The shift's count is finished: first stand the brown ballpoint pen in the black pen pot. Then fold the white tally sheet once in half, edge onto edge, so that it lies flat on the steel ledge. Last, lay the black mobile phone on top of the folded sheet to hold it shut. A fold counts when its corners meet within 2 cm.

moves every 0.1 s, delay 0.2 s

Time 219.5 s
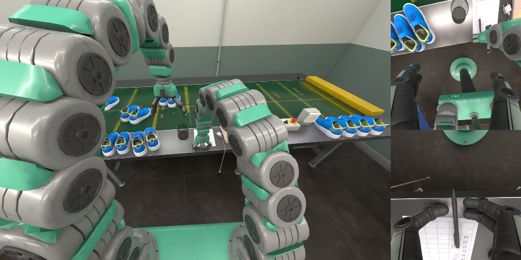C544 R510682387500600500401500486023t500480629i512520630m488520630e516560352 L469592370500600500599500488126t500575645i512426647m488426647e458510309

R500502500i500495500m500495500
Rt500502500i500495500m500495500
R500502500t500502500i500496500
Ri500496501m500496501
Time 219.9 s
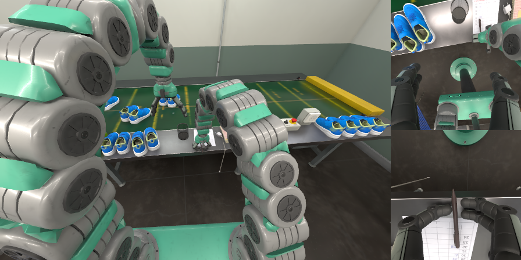C544 R510682387500600500401500486013t500485629i512515630m488515630e516560352 L469592370500600500599500488126t500575645i512426647m488426647e458510309

Rt500503501i500496501m500496501
Rt500503501i500496501m500496501
Rt500499500i500495500m500495500
Rt500500499i500499499m500500499
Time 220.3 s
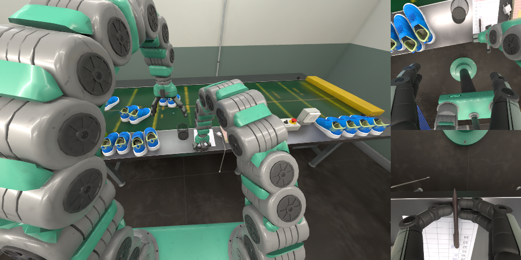C544 R509682387500600500401500486006t500487629i512511630m488511630e516560352 L469592370500600500599500488126t500575645i512426647m488426647e458510309

Rt500502498i500499498m500499498
Rt500505497i500498498m500498498
hold
hold
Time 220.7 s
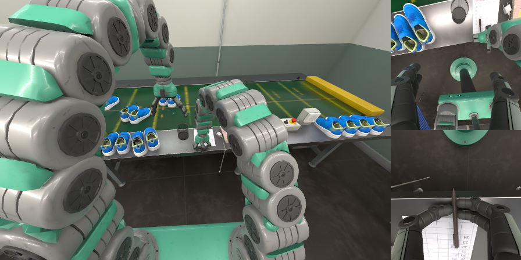C544 R509682387500600500401500486005t500487629i512509630m488509630e516560352 L469592370500600500599500488126t500575645i512426647m488426647e458510309

hold
hold
R500502500
hold
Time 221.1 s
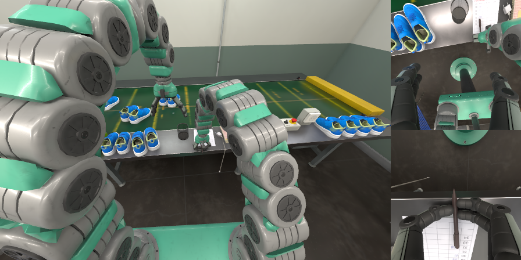C544 R510682387500600500401500486004t500488628i512509629m488509629e516560352 L469592370500600500599500488126t500575645i512426647m488426647e458510309

hold
R501496498
R501489497
R500484498499501501500
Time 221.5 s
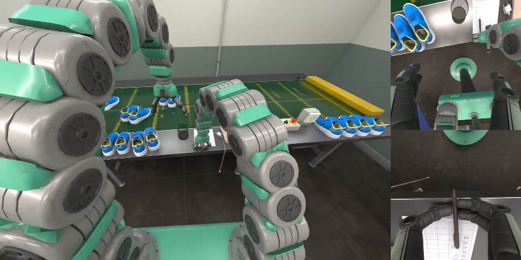C544 R509682387500600500401500486003t500488628i512509629m488509629e516560352 L469592370500600500599500488126t500575645i512426647m488426647e458510309

R499481499497504502500
R497480501494508505500
R495479504493511507500
R495478506491513508500
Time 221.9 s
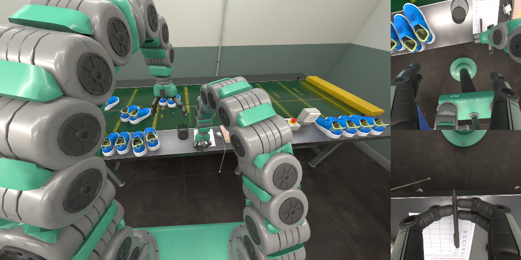C544 R510676386499600498401498489004t500488628i512509630m488509630e517556350 L469592370500600500599500488126t500575645i512426647m488426647e458510309

R494477505490514509500
R493476505489514509500
R494476506490515509500
R494477505490515509500
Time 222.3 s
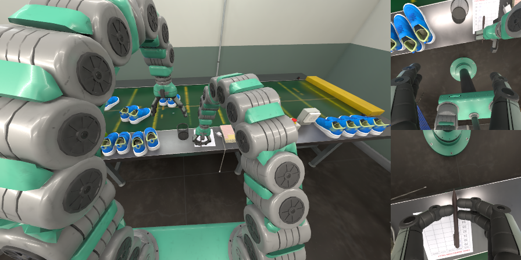C544 R507667388487598488401487507004t500488628i512509630m488509630e526552354 L469592370500600500599500488126t500575645i512426647m488426647e458510309

R494476505490515510500
R493477505489515510500
R494478504489514509500
R494477505490514509500
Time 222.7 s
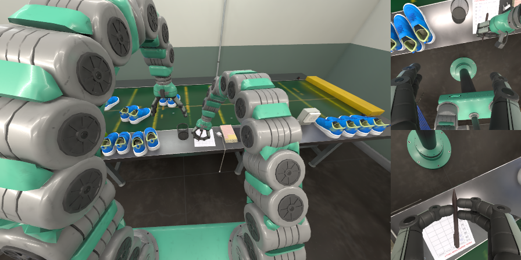C544 R504657390471593480407477530004t500488628i512509630m488509630e536550357 L469592370500600500599500488126t500575645i512426647m488426647e458510309

R494476505490515509500
R493477506490515510500
R492479506489515510500
R491481507490515509500
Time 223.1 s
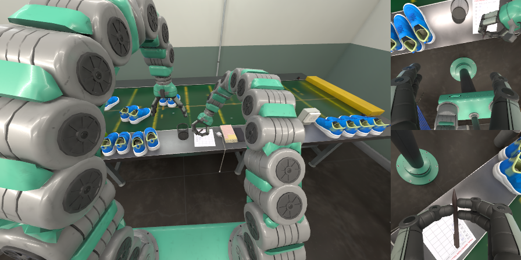C544 R501647392454585474419472552004t500488628i512509630m488509630e545550360 L469592370500600500599500488126t500575645i512426647m488426647e458510309

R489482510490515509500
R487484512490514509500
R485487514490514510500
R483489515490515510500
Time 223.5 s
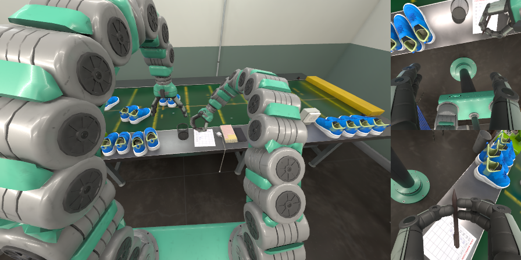C544 R497639395438574474436472572004t500488628i512509630m488509630e552552361 L469592370500600500599500488126t500575645i512426647m488426647e458510309

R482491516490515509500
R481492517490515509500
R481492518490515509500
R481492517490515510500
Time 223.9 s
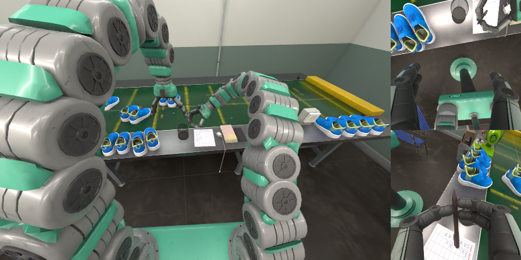C544 R490633401425562479456476587004t500488628i512509630m488509630e556556364 L469592370500600500599500488126t500575645i512426647m488426647e458510309

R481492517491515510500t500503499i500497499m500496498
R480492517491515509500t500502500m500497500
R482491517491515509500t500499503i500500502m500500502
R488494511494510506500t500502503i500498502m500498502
